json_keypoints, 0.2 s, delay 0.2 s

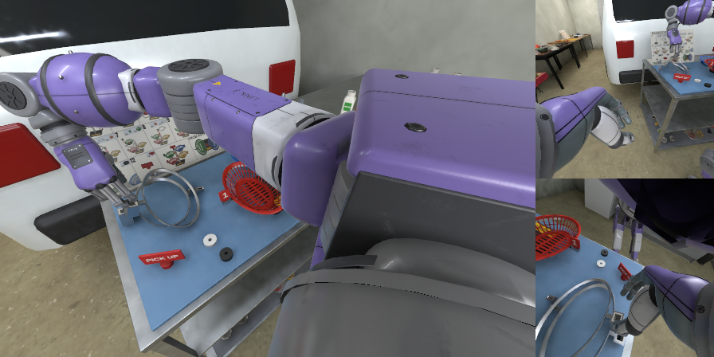R 559 -257 932, 11 -24 -96, -81 54 -23, 48, tips 15 15 124, 24 79 126, 7 78 125, -10 40 66. L 309 334 947, -17 -47 -87, -94 34 0, 15, tips 15 -32 125, 24 -61 125, 7 -62 125, -10 -40 66. Base. Head -69 44. Camera 129 -77 1276, 27 -67 -69, -93 -37 0
{"right": {"points": [545.0, -229.0, 1048.2, 586.3, -276.0, 940.2, 531.1, -238.8, 924.6], "thumb": [14.7, 15.0, 124.2], "index": [23.6, 78.6, 125.8], "middle": [6.6, 78.2, 125.5], "ring": [-10.1, 40.5, 65.6]}, "left": {"points": [329.9, 389.6, 1051.4, 292.9, 339.4, 947.4, 325.7, 327.6, 947.3], "thumb": [15.5, -31.6, 124.8], "index": [23.5, -61.2, 125.3], "middle": [6.6, -61.7, 125.4], "ring": [-10.0, -39.9, 65.9]}, "base": [0.0, 0.0, 0.000], "head": [-1.196, 0.761]}

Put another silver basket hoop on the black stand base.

{"right": {"points": [550.7, -227.6, 1029.5, 593.7, -274.0, 922.0, 537.7, -238.1, 905.8], "thumb": [14.8, 14.8, 124.2], "index": [23.6, 78.7, 125.8], "ring": [-10.2, 40.5, 65.7]}, "left": {"points": [329.9, 389.4, 1051.5, 293.0, 339.1, 947.5, 325.6, 327.3, 947.4], "thumb": [15.4, -31.3, 124.7], "index": [24.0, -61.1, 125.7], "middle": [6.6, -61.0, 125.5], "ring": [-10.0, -39.9, 66.0]}, "base": [0.1, -0.1, 0.000]}
